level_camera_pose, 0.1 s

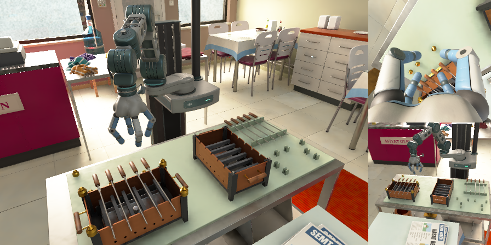R -187 441 706, 0 100 0, 46 0 -89, 64, tips 0 -40 158, 46 0 158, 0 43 158, -44 0 158. Base. Camera 623, -2 49 87, 100 3 0
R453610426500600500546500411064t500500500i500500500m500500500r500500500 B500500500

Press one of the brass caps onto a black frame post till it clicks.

R437610427500600500546500411041t500512500i487500500m500487500r513500500
